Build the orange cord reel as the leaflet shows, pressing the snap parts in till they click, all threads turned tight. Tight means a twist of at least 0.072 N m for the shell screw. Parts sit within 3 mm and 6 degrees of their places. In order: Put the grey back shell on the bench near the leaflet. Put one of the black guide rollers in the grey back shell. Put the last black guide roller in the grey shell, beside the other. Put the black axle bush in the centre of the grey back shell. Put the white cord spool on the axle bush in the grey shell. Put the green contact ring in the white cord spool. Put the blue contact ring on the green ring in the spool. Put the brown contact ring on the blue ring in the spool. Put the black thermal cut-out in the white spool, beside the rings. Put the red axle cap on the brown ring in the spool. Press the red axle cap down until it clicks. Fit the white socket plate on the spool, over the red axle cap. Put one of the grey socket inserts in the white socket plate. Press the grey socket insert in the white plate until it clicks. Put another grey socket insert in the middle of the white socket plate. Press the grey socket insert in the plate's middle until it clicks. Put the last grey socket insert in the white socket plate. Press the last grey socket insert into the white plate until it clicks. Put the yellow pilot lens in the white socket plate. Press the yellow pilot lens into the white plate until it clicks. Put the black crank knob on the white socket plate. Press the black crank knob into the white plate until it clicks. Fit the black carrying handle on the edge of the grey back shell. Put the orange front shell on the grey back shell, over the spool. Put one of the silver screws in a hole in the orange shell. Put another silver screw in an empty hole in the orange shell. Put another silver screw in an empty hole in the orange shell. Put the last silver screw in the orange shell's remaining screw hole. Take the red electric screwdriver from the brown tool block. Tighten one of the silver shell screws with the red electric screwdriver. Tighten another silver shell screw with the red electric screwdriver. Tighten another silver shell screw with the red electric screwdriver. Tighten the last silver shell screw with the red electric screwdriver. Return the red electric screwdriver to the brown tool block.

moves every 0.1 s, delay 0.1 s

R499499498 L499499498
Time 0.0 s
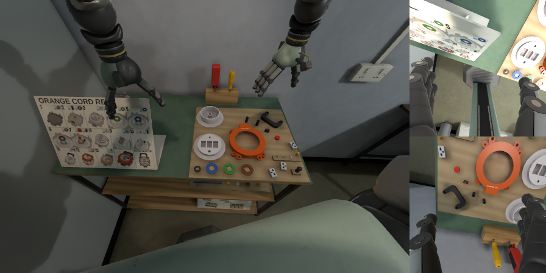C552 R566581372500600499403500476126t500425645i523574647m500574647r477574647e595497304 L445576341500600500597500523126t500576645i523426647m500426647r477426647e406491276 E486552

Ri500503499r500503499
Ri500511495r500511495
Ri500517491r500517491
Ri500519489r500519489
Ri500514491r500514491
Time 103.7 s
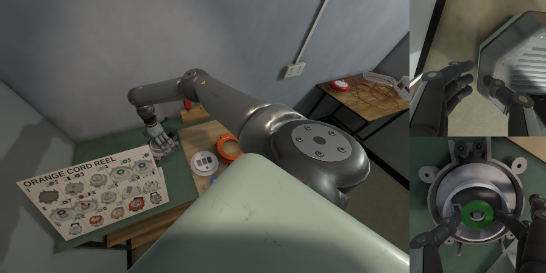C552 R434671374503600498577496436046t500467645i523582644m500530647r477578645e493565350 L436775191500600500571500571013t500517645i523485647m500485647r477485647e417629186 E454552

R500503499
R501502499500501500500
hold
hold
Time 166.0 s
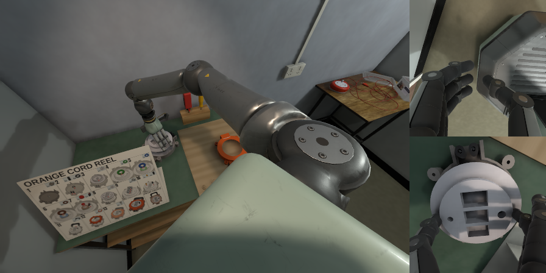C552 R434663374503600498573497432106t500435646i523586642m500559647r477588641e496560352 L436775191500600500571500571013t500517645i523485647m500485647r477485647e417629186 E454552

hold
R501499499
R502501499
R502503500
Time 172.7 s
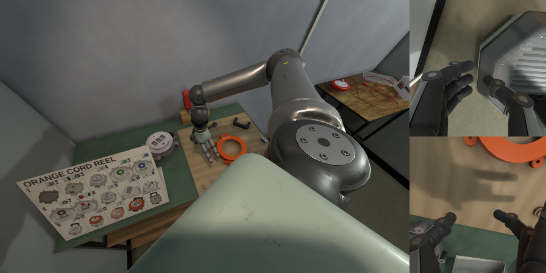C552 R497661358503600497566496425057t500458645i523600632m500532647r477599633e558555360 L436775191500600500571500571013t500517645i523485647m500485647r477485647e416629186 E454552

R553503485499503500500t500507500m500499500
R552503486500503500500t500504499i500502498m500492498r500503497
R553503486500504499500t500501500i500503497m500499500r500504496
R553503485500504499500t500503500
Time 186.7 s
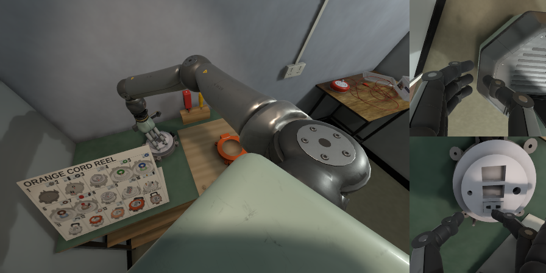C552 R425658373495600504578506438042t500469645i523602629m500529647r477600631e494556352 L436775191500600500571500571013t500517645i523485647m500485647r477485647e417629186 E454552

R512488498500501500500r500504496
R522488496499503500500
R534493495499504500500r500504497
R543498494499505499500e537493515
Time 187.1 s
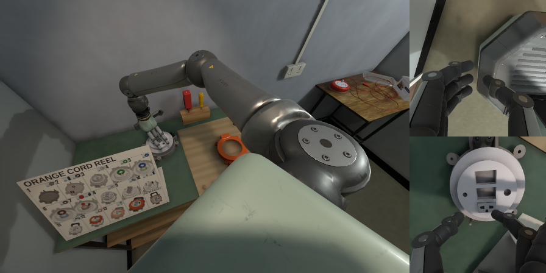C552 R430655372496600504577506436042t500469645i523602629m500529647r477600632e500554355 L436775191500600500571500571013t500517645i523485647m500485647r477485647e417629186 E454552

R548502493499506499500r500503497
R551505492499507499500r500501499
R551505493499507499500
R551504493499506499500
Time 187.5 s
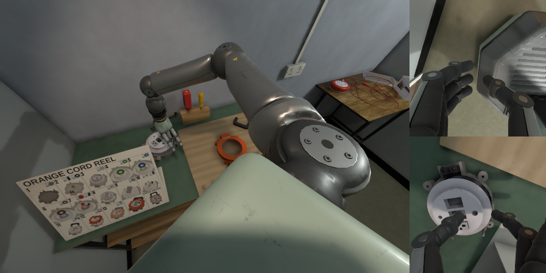C552 R450655370497600504571505429042t500469645i523602629m500529647r477603629e519552361 L436775191500600500571500571013t500517645i523485647m500485647r477485647e416629185 E454552

R551504492499506499500
R552505492498506499500
R551505492498506499500
R551504492499507499500
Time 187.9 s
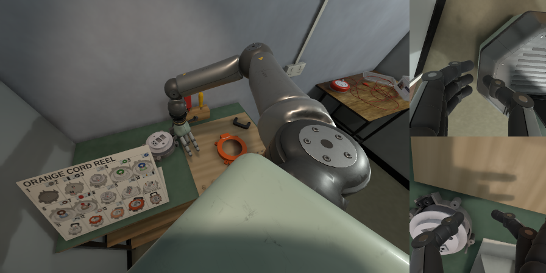C552 R472657367498600502564503423042t500469645i523602629m500529647r477603629e540553363 L436775191500600500571500571013t500517645i523485647m500485647r477485647e416629185 E454552

R551504492499507499500e543499493
R551504492499506499500
R550504492499506499500
R550505492499506499500
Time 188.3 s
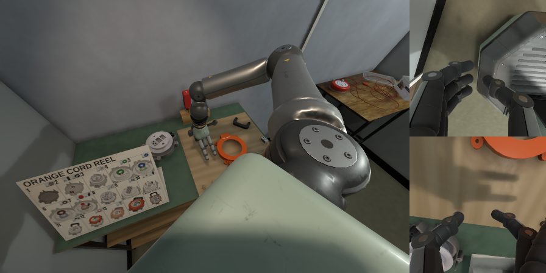C552 R495659364499600501556501417042t500469645i523602629m500529647r477603629e561553360 L436775191500600500571500571013t500517645i523485647m500485647r477485647e416629186 E454552

R551505492499506499500
R551504492499507499500
R551504492499507499500
R551504493499506499500
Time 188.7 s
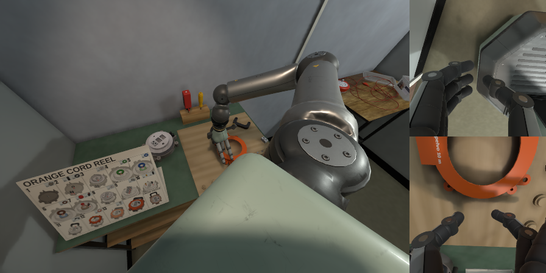C552 R517662360500600499547499412042t500469645i523602629m500529647r477603629e581554351 L436775191500600500571500571013t500517645i523485647m500485647r477485647e416629186 E454552

R551504492499506500500
R551504492499507500500
R550504492499507499500
R551504492499506499500e530499464
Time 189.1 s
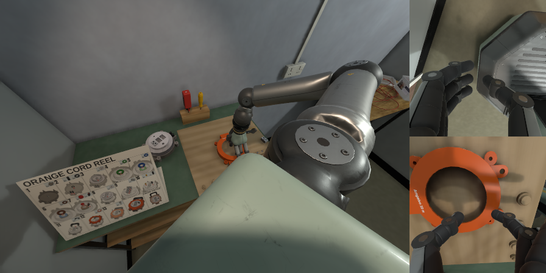C552 R540664358500600498538498408042t500469645i523602629m500529647r477603629e598554337 L435775191500600500571500571013t500517645i523485647m500485647r477485647e416629186 E454552

R550504492499506500500e528500463
R549504492499506500500e523497466
R548503492499506499500e518498469
R543504493499506499500
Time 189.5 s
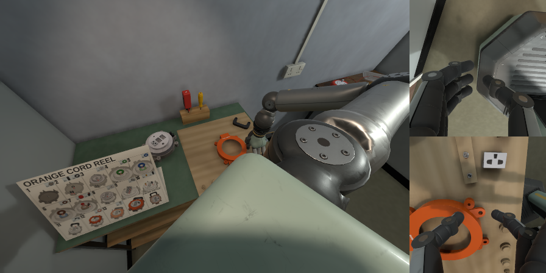C552 R562666355501600496529496404042t500469645i523602629m500529647r477603629e610553321 L435775191500600500571500571013t500517645i523485647m500485647r477485647e416629186 E454552

R536506494499505500500
R527508495500504500500
R517509497500503499500
R509507498
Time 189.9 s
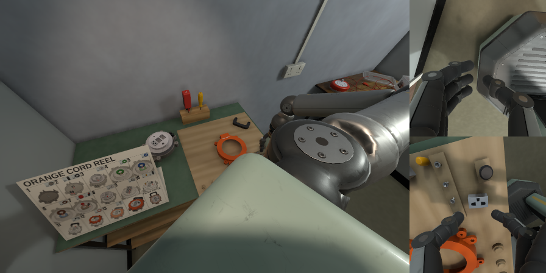C552 R578669352500600494521494402042t500469645i523602629m500529647r477603629e615551312 L435775192500600500571500571013t500517645i523485647m500485647r477485647e415629186 E454552

hold
hold
hold
hold
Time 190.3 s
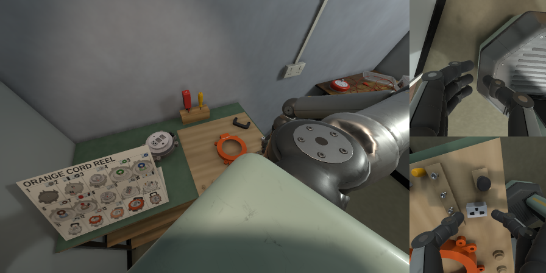C552 R580671352501600494520494402042t500469645i523602629m500529647r477603629e615551312 L435775191500600500571500571013t500517645i523485647m500485647r477485647e416629186 E454552

hold
hold
R498499499
hold
hold
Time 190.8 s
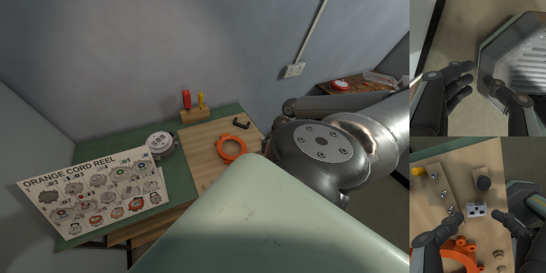C552 R580671352501600494520494402042t500469645i523602629m500529647r477603629e615551312 L435775191500600500571500571013t500517645i523485647m500485647r477485647e416629186 E454552

hold
R500500499
R500504498
R499508498
R499509499e499505502
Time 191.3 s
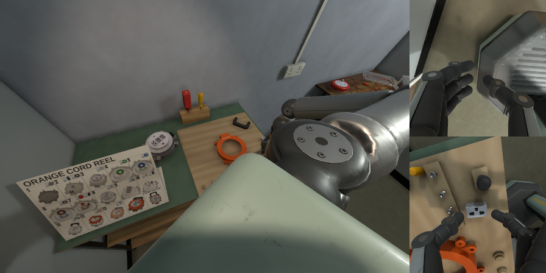C552 R580673352501600494520494402042t500469645i523602629m500529647r477603629e615551313 L435775192500600500571500571013t500517645i523485647m500485647r477485647e416629186 E454552

R500507499e499504502
hold
R500501498
hold
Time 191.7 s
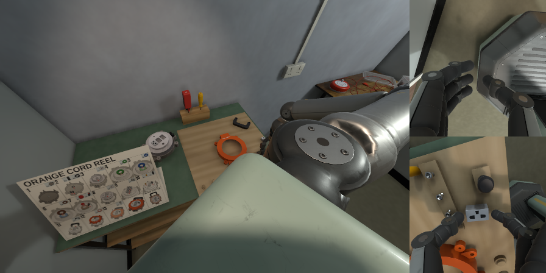C552 R580675352501600494520494402042t500469645i523602629m500529647r477603629e614553314 L435775192500600500571500571013t500517645i523485647m500485647r477485647e416629186 E454552

Rt500499500
Rt500501500m500497499
R500501498t500505500m500494499
R500502497t500508500
Rt500510500m500495500
Rt500505500m500496500
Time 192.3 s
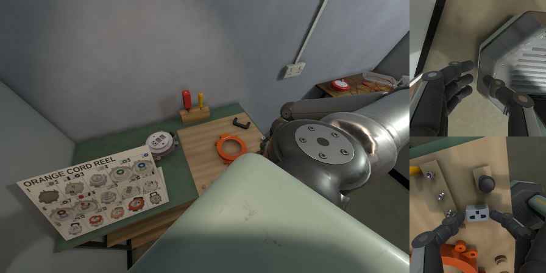C552 R580675352501600495520495402036t500471645i523602629m500525646r477603629e614553314 L435775192500600500571500571013t500517645i523485647m500485647r477485647e416629186 E454552

R501502497499500500500t500500499m500498500
Rt500501499i500498502m500491497r500497502
Rt500505498i500494505m500486496r500494505
Rt500507498m500486495r500494505
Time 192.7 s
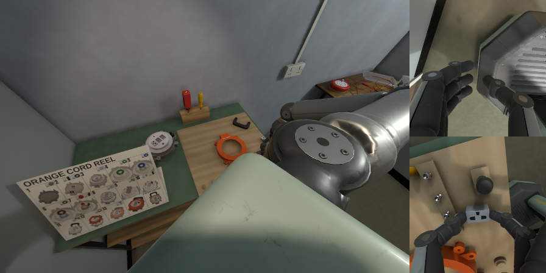C552 R580676352501600494520494402033t500474645i523602629m500524647r477602629e614553314 L435775191500600500571500571013t500517645i523485647m500485647r477485647e416629186 E454552

Rt500508498i500494505m500487496r500494505
Ri500494505r500494505
Ri500494505m500488497r500493505
Ri500493505r500493504
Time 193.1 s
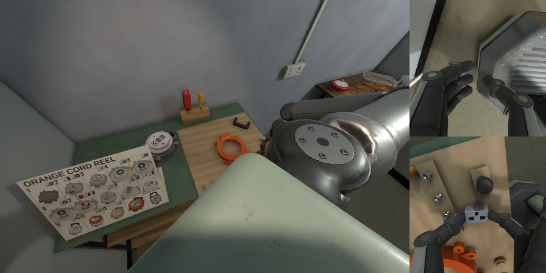C552 R580676352501600494520494402031t500473645i523596635m500522646r477595635e614553314 L435775191500600500571500571013t500517645i523485647m500485647r477485647e416629186 E454552

Rr500493504
R499497499r500493504
R499490499i500498501r500493504
R497483499500501500500i500498501r500493504
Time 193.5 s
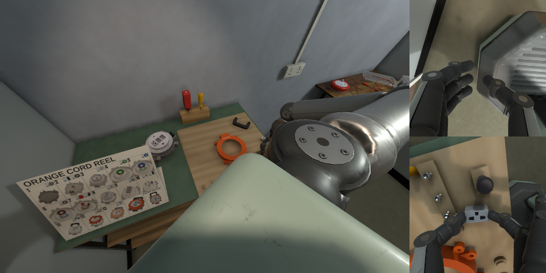C552 R580676352501600494520494402031t500473645i523589640m500522646r477587640e614553314 L435775191500600500571500571013t500517645i523485647m500485647r477485647e416629186 E454552

R488480500500506500500i500497502r500493504
R477480502500511500500t500509498i500496502
R469485504500515499500e495505511
R465490505500517499500e491506518
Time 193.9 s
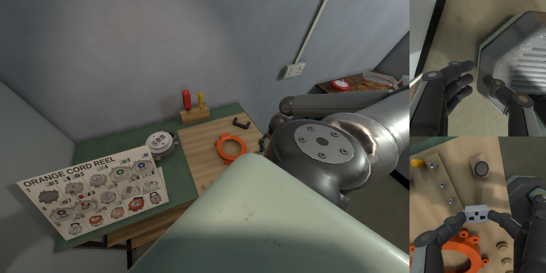C552 R574668352501600494511494401031t500474645i523586642m500522646r477579645e614552313 L435775192500600500571500571013t500517645i523485647m500485647r477485647e416629186 E454552

R463494506500518499500t500508498i500498501e487505524
R462496505500517499500i500497501e484504527
R463496504499517500500e482504527
R462496505500518500500
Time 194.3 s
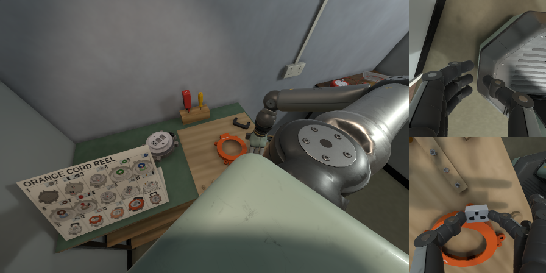C552 R559665355501600494485495401031t500474645i523582643m500523646r477578645e609554323 L435775191500600500571500571013t500517645i523485647m500485647r477485647e416629186 E454552

R463496505500518499500i500497501
R463496504500518500500
R464496504500517500500
R463496504499517500500
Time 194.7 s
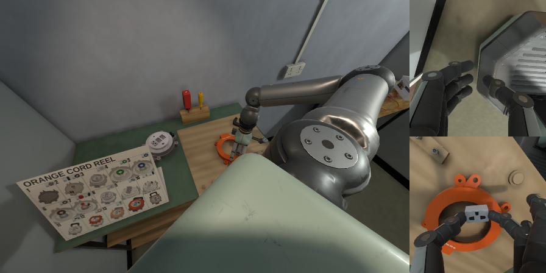C552 R542664358500600494459495409031t500474645i523579644m500523646r477578645e600554335 L435775191500600500571500571013t500517645i523485647m500485647r477485647e416629186 E454552

R463496505499517500500
R463496505500518500500
R464496505500518500500
R463496504500518500500
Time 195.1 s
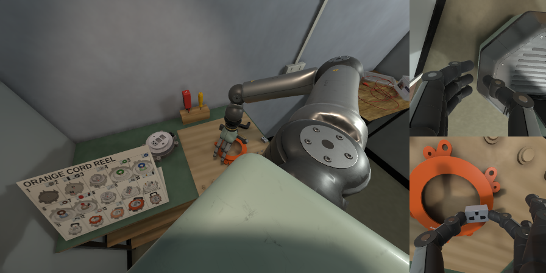C552 R526663360499600494436494423031t500474645i523578645m500523646r477578645e588554346 L435775191500600500571500571013t500517645i523485647m500485647r477485647e416629186 E454552

R463496504499517499500
R462496505499518500500e466496519
R464497505500518500500
R464496505500518500500
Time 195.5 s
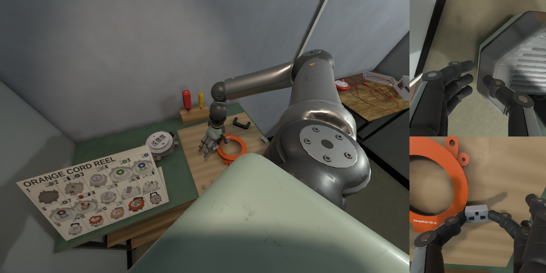C552 R510662362498600493418494443031t500474645i523578645m500523646r477578645e574553354 L436775191500600500571500571013t500517645i523485647m500485647r477485647e416629186 E454552

R464496504499517500500
R464496505500517500500
R464496505500518500500
R463496504499517500500
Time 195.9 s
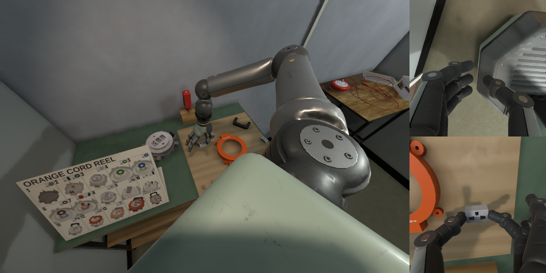C552 R494660365497600493405495468031t500474645i523578645m500523646r477578645e560553360 L436775191500600500571500571013t500517645i523485647m500485647r477485647e416629186 E454552

R463496504499517500500
R464496505500518500500e465500506
R464496505500517500500
R464496505500517501500
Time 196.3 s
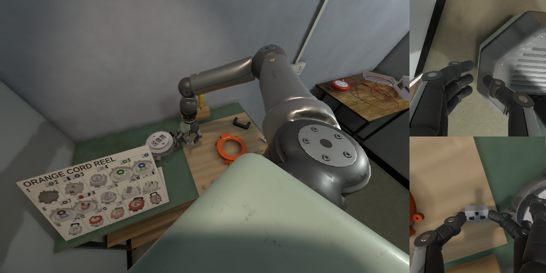C552 R477659368496600493400495495031t500474645i523578645m500523646r477578645e545553362 L436775191500600500571500571013t500517645i523485647m500485647r477485647e416629185 E454552

R464496504500518501500
R464496505500518500500
R464496505500517500500
R464497505500517501500
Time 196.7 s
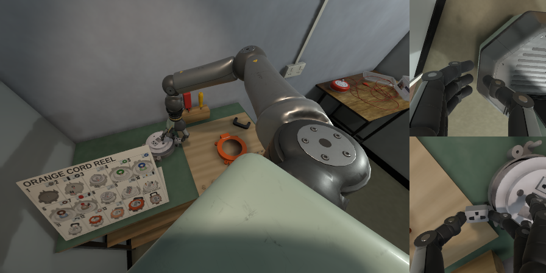C552 R461658370494600494403495522031t500474645i523578645m500523646r477578645e532555363 L436775191500600500571500571013t500517645i523485647m500485647r477485647e416629185 E454552

R464496505500517501500
R464496505499517501500e463502494
R466499504500517500500
R469501504500515500500
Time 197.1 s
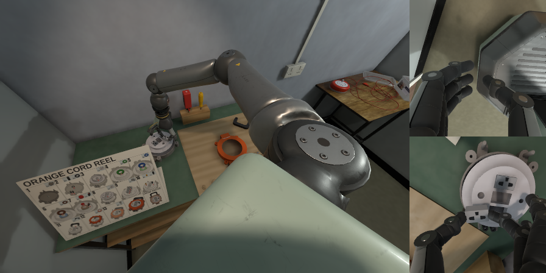C552 R445657373492600495412495547031t500474645i523578645m500523646r477578645e517556361 L436775191500600500571500571013t500517645i523485647m500485647r477485647e416629185 E454552

R478505502500512501500
R487506502501509501500
R495504501
hold
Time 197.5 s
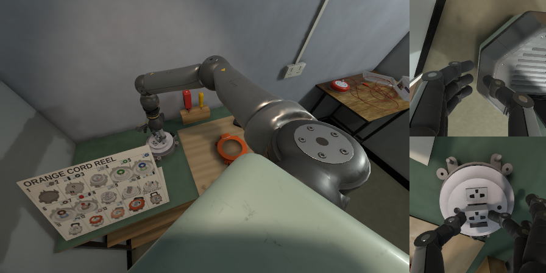C552 R434659375491600497422495563031t500474645i523578645m500523646r477578645e507559357 L436775191500600500571500571013t500517645i523485647m500485647r477485647e417629186 E454552

R501499499500500500500
hold
R501499499
hold
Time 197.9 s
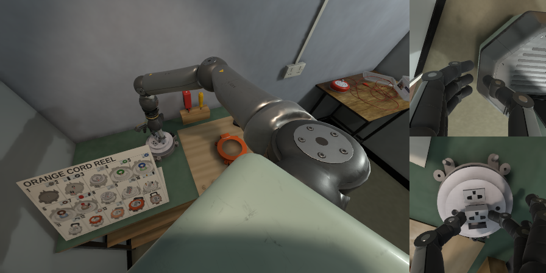C552 R434659375491600497423495563031t500474645i523578645m500523646r477578645e506560357 L436775191500600500571500571013t500517645i523485647m500485647r477485647e417629186 E454552

hold
R502499499
hold
R502499500
hold
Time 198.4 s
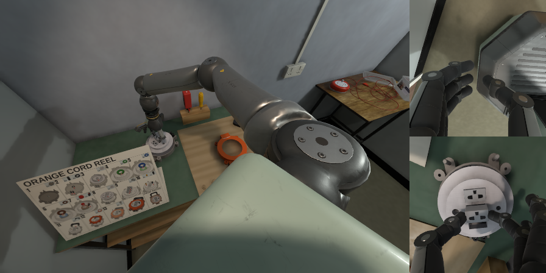C552 R434659375491600497423495563031t500474645i523578645m500523646r477578645e507560357 L436775191500600500571500571013t500517645i523485647m500485647r477485647e417629185 E454552

hold
hold
R500501499499500500500
R500503499
R501504499499500500500
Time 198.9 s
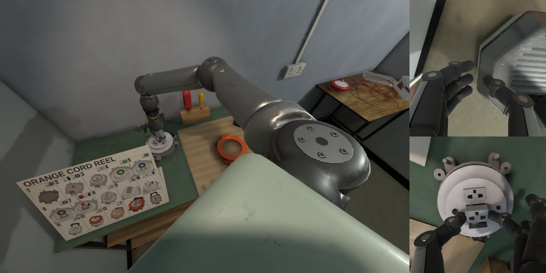C552 R434660375491600496423496563031t500474645i523578645m500523646r477578645e506560357 L436775191500600500571500571013t500517645i523485647m500485647r477485647e417629186 E454552

R501503500
R501502500
R502501500
R502500500501500499500
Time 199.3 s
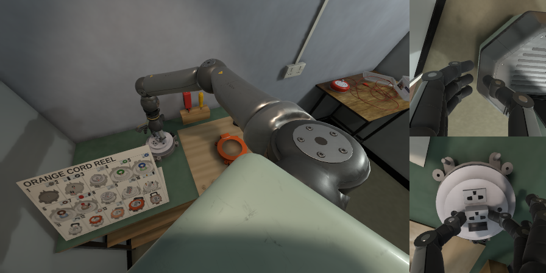C552 R434662375491600495423496563031t500474645i523578645m500523646r477578645e506561357 L436775191500600500571500571013t500517645i523485647m500485647r477485647e417629185 E454552

R501501499503500498500
R499501498505500497500
R499502497505500496500
R499502497503500497500
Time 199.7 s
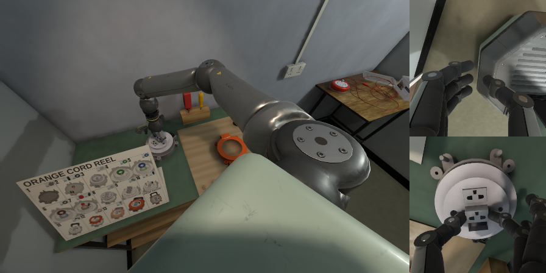C552 R434662375494600499423496563031t500474645i523578645m500523646r477578645e504561356 L436775191500600500571500571013t500517645i523485647m500485647r477485647e417629185 E454552

hold
hold
hold
Rt500505499m500491497
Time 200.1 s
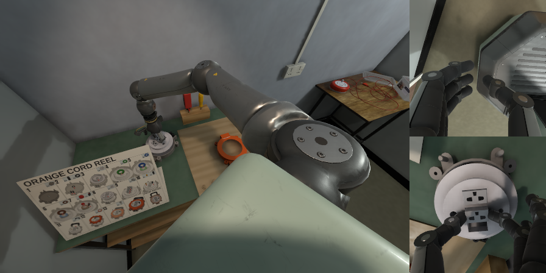C552 R434663375497600502423497563031t500474645i523578645m500523646r477578645e502561355 L436775191500600500571500571013t500517645i523485647m500485647r477485647e417629186 E454552

Rt500502500m500497500
Rt500499500m500501500
hold
Rt500499500m500501500
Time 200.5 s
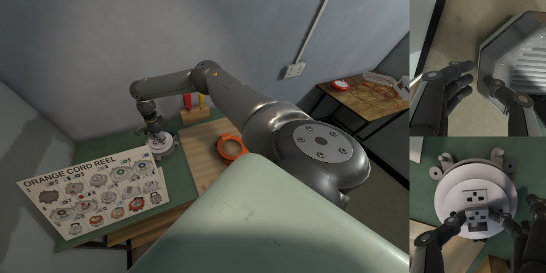C552 R434663375497600502423497563033t500473645i523578645m500524647r477578645e502561355 L436775191500600500571500571013t500517645i523485647m500485647r477485647e417629186 E454552

Rt500498500
Rt500496500m500503500
Rt500495500
Rt500495500
hold
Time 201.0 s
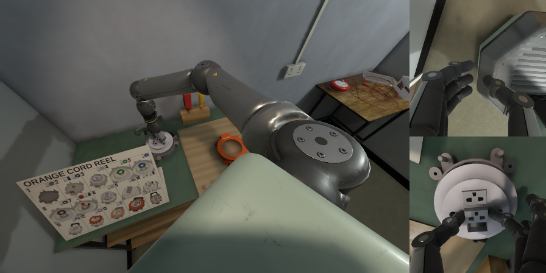C552 R434663374497600502423497563038t500471644i523578645m500527647r477578645e502561355 L436775191500600500571500571013t500517645i523485647m500485647r477485647e417629186 E454552

Rt500496500
hold
R502498499
R503494498499500498500t500498501
R504491497498500497500t500499501i500502499r500502499
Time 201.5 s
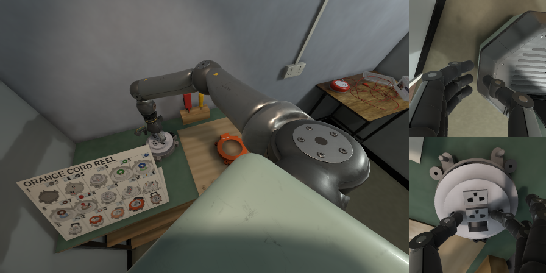C552 R434663374498600501423497563042t500467644i523578645m500527647r477578645e502561355 L436775191500600500571500571013t500517645i523485647m500485647r477485647e417629186 E454552

R507494493497500496500t500502501i500511494m500501500r500512493
R512498491497500496500t500503500i500514492r500517490
R512500491497500496500i500514492r500518488e496497499
R509502493498500497500i500512492m500501500r500513491e494496498
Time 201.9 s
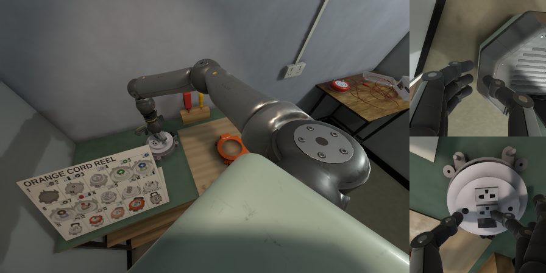C552 R438661372503600497423504563042t500468645i523588639m500528647r477590639e501560355 L436775191500600500571500571013t500517645i523485647m500485647r477485647e417629186 E454552

R504505496499500498500i500509493r500509493e494499496
R502508498i500508494e492503497
R502510499e493506497
R503513499e495506496
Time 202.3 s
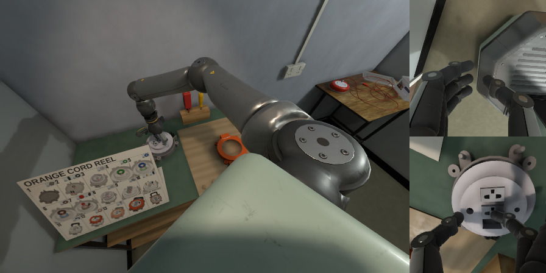C552 R439662371505600497423506563040t500469645i523600631m500527645r477601631e499559355 L436775192500600500571500571013t500517645i523485647m500485647r477485647e417629186 E454552

R503514498i500501499m500503502r500501499e494508496
R504514497m500505504
hold
R505511497m500508506
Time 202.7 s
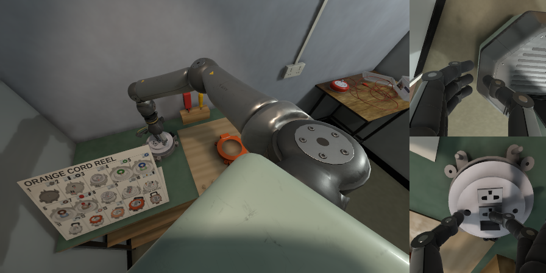C552 R438663372504600498423505563038t500469645i523602630m500525643r477602630e499559355 L436775192500600500571500571013t500517645i523485647m500485647r477485647e417629186 E454552

R505503497m500509506
R505495496m500510507
R504490497m500509505
R502488498
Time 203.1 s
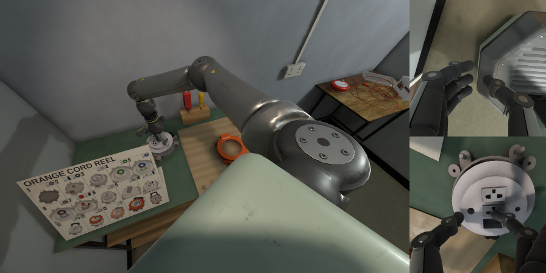C552 R439661371505600497423506563044t500469645i523602630m500531648r477602630e500558355 L436775191500600500571500571013t500517645i523485647m500485647r477485647e417629186 E454552

R501490499m500499499
Rm500495497
hold
Rm500497498
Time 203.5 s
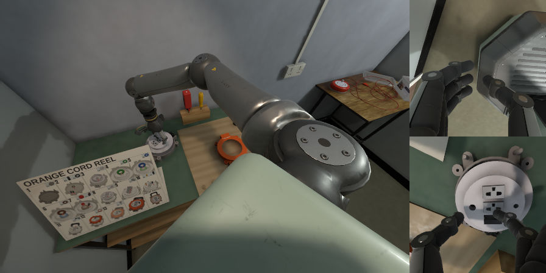C552 R439658370506600496423507563044t500469645i523602630m500531648r477602630e500556355 L436775191500600500571500571013t500517645i523485647m500485647r477485647e417629186 E454552

R503498500
R509492500e506489503
R517487501500501500500e514485507
R529490501500502501500e529489512
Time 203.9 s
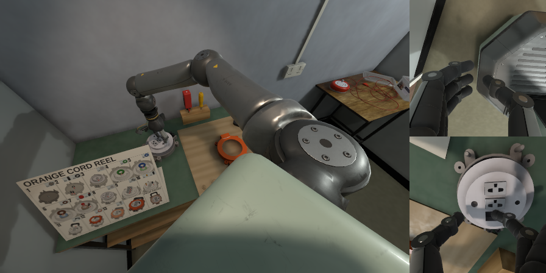C552 R442656371506600496423507563042t500469645i523602630m500529647r477602630e502554356 L436775191500600500571500571013t500517645i523485647m500485647r477485647e417629185 E454552

R541497502500502501500e540493513
R548502504500503500500i500501500
R551504505500503500500
R553505504500503500500
